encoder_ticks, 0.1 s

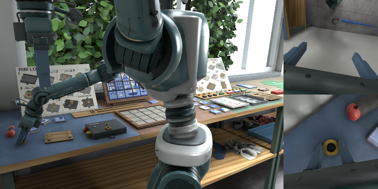R joints 63 7 -84 52 -126 53 30, 623 -13 17, 40 17 -90, 39 -92 0, 36. L joints 18 128 4 137 133 -79 78, 252 299 359, -1 -1 -100, -64 76 0, 110. Torso joints 446. Base. Camera -84 737 452, 24 -94 -25, -97 -25 2
2770,2126,1089,2643,618,2649,2386,36,2249,3507,2092,3607,3560,1147,2934,110,446,0,0,2048

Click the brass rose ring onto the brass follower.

2782,2138,1092,2670,621,2669,2395,0,2250,3507,2092,3608,3561,1147,2934,110,446,0,0,2048
